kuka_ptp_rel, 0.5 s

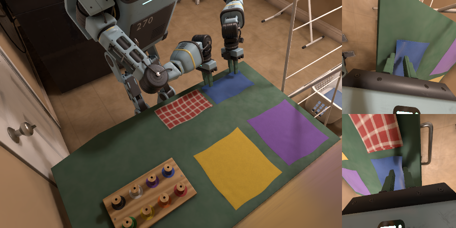R joints 79 -1 -91 96 34 -100 16, 403 78 827, 41 -8 -91, -89 19 -42, 24. L joints 59 57 -65 124 39 -71 -39, 440 242 825, 41 -10 -91, 88 -21 42, 24. Torso joints 455. Base. Camera 807 -610 1645, -40 42 -81, 72 70 0

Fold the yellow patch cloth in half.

R: PTP_REL {A1 1.15, A2 -0.66, A3 3.42, A4 3.38, A5 3.81, A6 -4.76, A7 0.19}
L: PTP_REL {A1 2.63, A2 1.88, A3 1.82, A4 4.31, A5 5.69, A6 -5.25, A7 0.08}
